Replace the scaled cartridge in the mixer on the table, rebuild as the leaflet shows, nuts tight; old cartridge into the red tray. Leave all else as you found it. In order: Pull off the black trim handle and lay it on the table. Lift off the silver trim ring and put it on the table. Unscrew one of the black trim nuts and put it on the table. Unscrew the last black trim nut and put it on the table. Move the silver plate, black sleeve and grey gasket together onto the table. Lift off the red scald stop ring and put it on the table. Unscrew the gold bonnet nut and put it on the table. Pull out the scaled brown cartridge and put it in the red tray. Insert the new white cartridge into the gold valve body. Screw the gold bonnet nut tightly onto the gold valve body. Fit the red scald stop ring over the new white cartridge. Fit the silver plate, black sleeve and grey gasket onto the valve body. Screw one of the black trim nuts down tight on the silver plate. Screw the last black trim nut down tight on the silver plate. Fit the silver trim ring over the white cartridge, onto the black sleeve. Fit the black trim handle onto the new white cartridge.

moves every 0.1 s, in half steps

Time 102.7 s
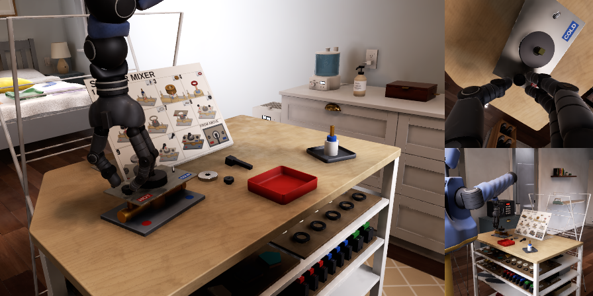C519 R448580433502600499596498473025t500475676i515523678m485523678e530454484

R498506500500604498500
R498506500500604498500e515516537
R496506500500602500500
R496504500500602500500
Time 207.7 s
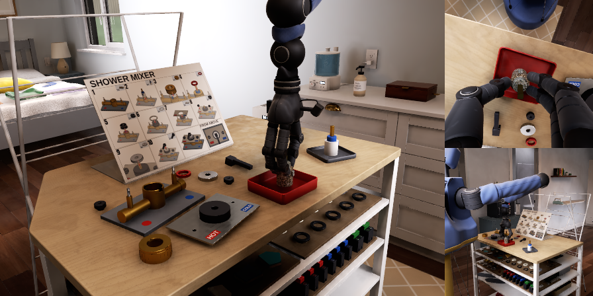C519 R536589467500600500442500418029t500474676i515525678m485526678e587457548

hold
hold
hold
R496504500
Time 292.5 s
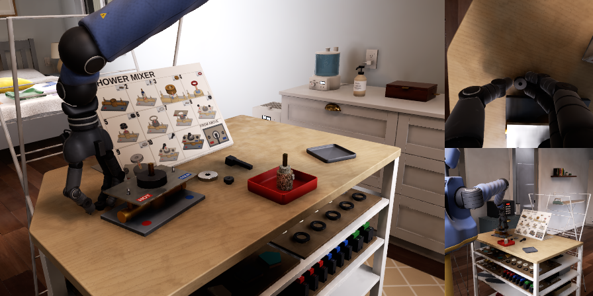C519 R426600447501600502558497582021t500478677i515521678m485521678e520466463

Rt500505500i500495500m500495500
Rt500505500i500495500m500495500
Rt500502500i500495500m500498500
Ri500499500
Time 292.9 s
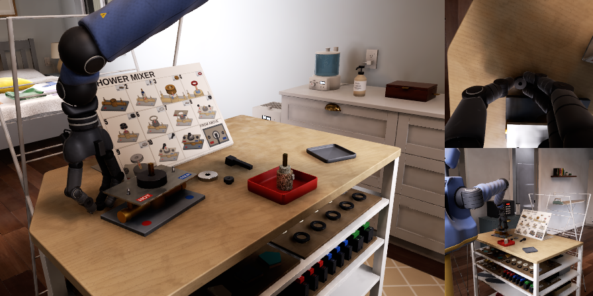C519 R426600447501600502558497582015t500480677i515517679m485519679e520466463

Rt500505498i500497499m500496498
Rt500509496i500495497m500492497
Rm500493497
Rt500509497i500494498m500493498
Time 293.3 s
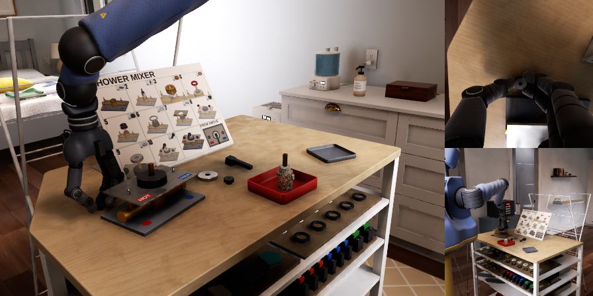C519 R426600447501600502558497582013t500482676i515517678m485518678e520466463

hold
hold
R496488502500496500500e511462524
R498472500500488500500e515452531
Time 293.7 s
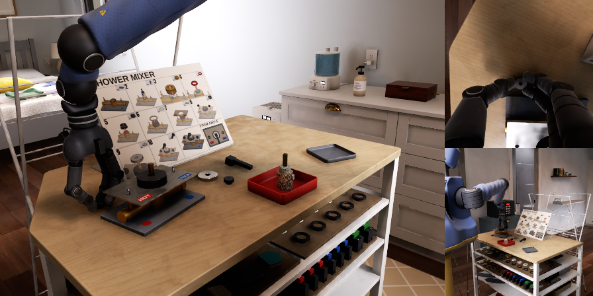C519 R426598447501600502556498583013t500482676i515517678m485518678e520466463

R506454496500472498500e521440539
R518442487500456498500e526428547
R529432477500442498500m500492497e532418553
R537426471500434498500t500509496i500492497m500491497e538406551
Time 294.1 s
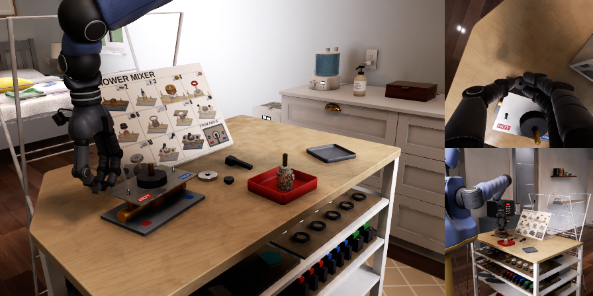C519 R431585444500600503524497597013t500482676i515517678m485518678e524457470

R541432469500432498500t500511496i500491497e539398539
R543446469500438498500m500490497e537398525
R547468464498442498500e535406517
R551488462498444496500e534420515
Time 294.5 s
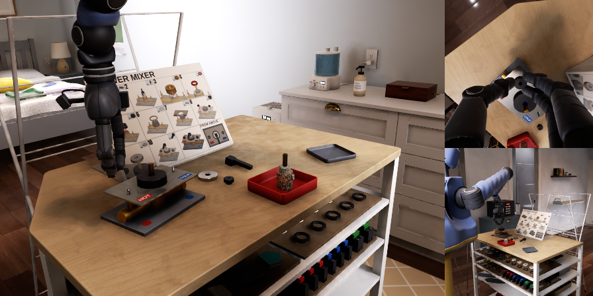C519 R441574437499600503479497598012t500482676i515516678m485517678e529442474

R547506466500448498500
R535518473500456498500
R521528485498468498500
R506532492498478498500
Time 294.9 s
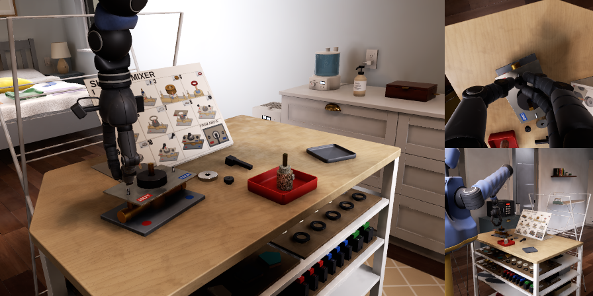C519 R448577432498600503452497587012t500482676i515516678m485517678e531436474

R498522498500488498500
hold
R496504500
hold
hold
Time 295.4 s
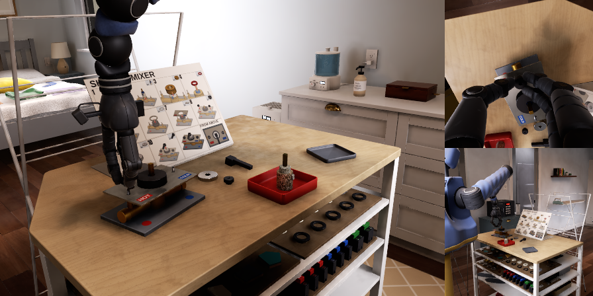C519 R448578432499600503448497586012t500482676i515516678m485517678e530437474

R498508500
R498512498
R498514498
R498514498
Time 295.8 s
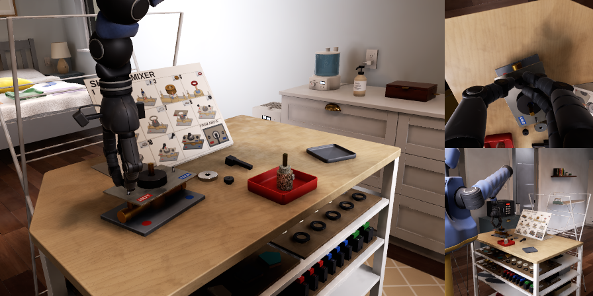C519 R449580432499600503448497586012t500482676i515516678m485517678e530438474

R498514500
R496514500
R496514500
R496514500t500507497i500494498m500493497
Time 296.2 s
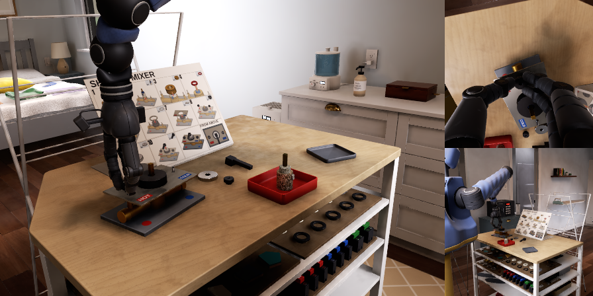C519 R449582432499600503448497586012t500482676i515516678m485517678e530440474

R498514500
R498514500
Rt500508497
R498502500t500510497i500492497m500491497
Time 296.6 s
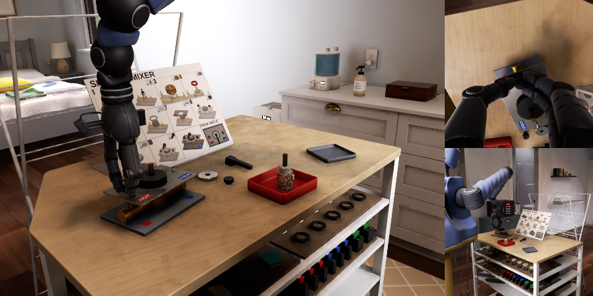C519 R449583432499600503449497586012t500482676i515517678m485517678e529440474

hold
hold
hold
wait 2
R496504500500544500500t500510496i500491497m500490497
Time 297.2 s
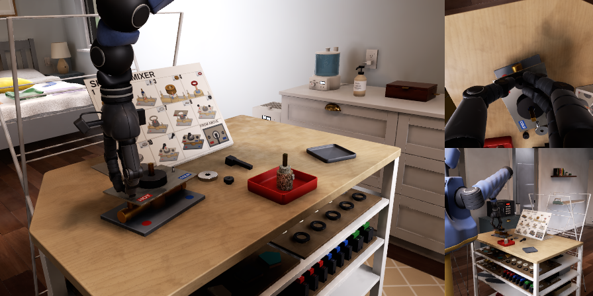C519 R449583432499600503448497586012t500482677i515517678m485517678e530440474

R494504500498590500500
R492504500498608500500
R492504502500610500500
R492504502500608500500
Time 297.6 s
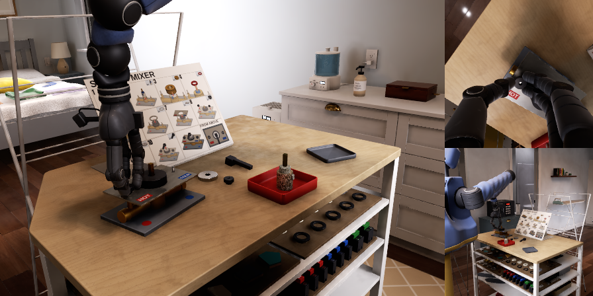C519 R448583432500600502517498598012t500482677i515516678m485517678e529449480

R494504502500608500500
R494504502500608498500
R494504502500610498500
R494504502502608500500e509520528
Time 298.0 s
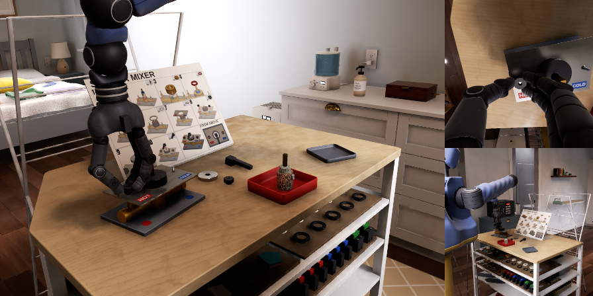C519 R447583432502600501582498557012t500482677i515516678m485517678e529460485

R496504502502608500500
R496504502500606500500
R496504502500604500500
R496504502500604498500e515516533
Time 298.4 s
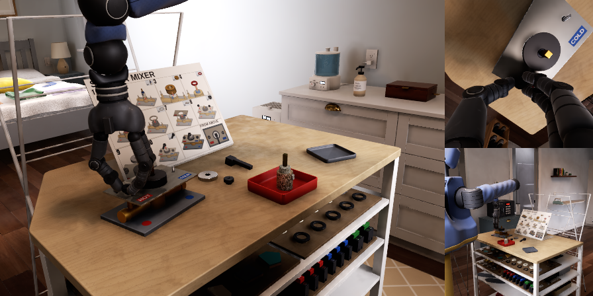C519 R447583433502600500600498492012t500482677i515516678m485517678e530468489

R496504502500602498500
R498504502500600500500
R498504502500600500500
R498504502500598500500
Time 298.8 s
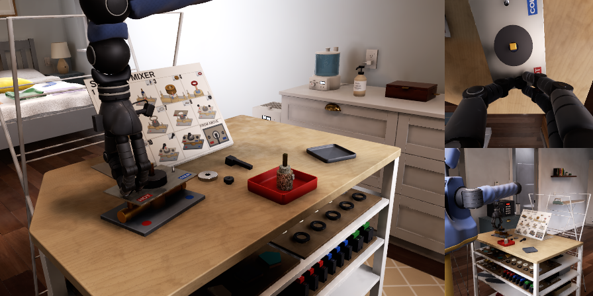C519 R448583433501600498560497420012t500482677i515516678m485517678e531476493

R498504500500598500500e515512529
R498504500500600500500
R498504500500598498500
R498504500500598498500
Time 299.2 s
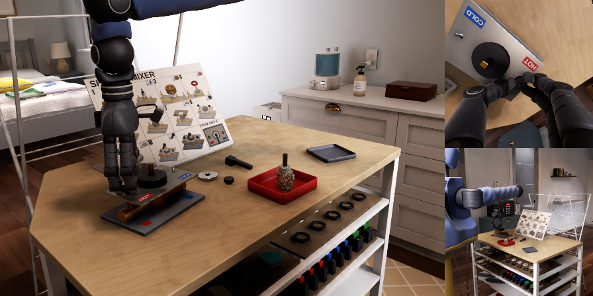C519 R448583433500600497492497400012t500482677i515516678m485517678e532482496

R496504498500594500500
R496504498500588500500e509484516
R496504500500590500500e508468514
R496504498500594500500
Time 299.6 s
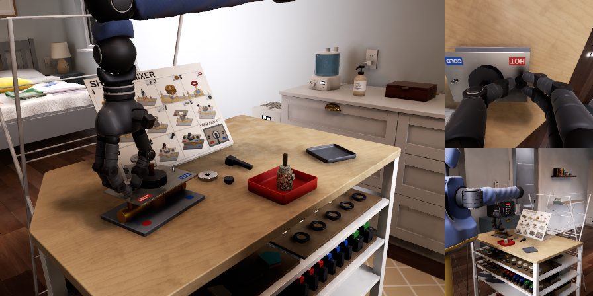C519 R449583433498600498431497427012t500482677i515516678m485516678e533483497

R496504498500594500500e508496514
R496504500500592500500
R496504498500590500500e504478510
R496504498500590500500
